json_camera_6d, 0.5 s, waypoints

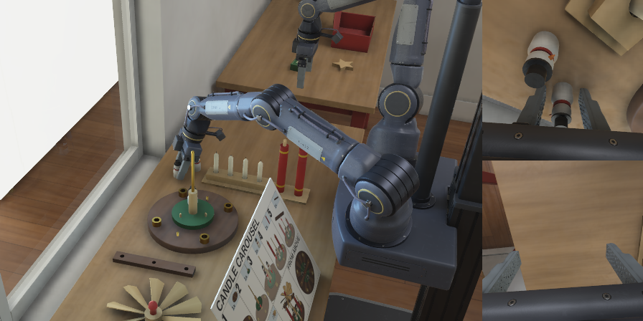R 197 -263 1892, -4 82 57, -29 54 -79, 110. L -188 31 1850, -35 81 47, 27 57 -78, 42. Base. Camera 1873, 4 -82 -57
{"right": {"position": [0.197, -0.263, 1.892], "rotation": [0.958, 0.196, -0.211, -0.285, 0.539, -0.793], "gripper": 0.110}, "left": {"position": [-0.188, 0.031, 1.850], "rotation": [0.897, 0.151, 0.415, 0.266, 0.565, -0.781], "gripper": 0.042}, "base": [0.000, 0.000, 0.000]}

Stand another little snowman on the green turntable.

{"right": {"position": [0.197, -0.263, 1.892], "rotation": [0.957, 0.197, -0.211, -0.285, 0.539, -0.792], "gripper": 0.110}, "left": {"position": [-0.189, 0.031, 1.850], "rotation": [0.897, 0.151, 0.415, 0.266, 0.564, -0.781], "gripper": 0.000}, "base": [0.000, 0.000, 0.000]}
